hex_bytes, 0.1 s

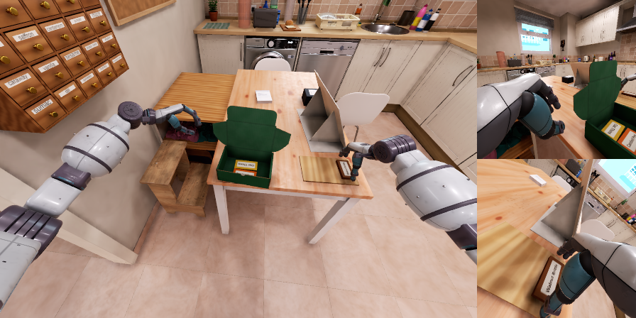R 516 636 535, 5 100 0, 9 0 100, 119, tips 21 -13 152, 30 130 153, 6 131 155. L -203 503 651, 64 76 -1, -45 37 -81, 30, tips 22 -33 153, 30 -83 155, 6 -83 154. Base. Head 4 48. Camera 1423, 0 74 67, 100 0 0

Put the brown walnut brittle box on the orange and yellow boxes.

80380184A800800800000800800800800800800800800800800800800800800800BEC800800800800800800800800800800800800800800
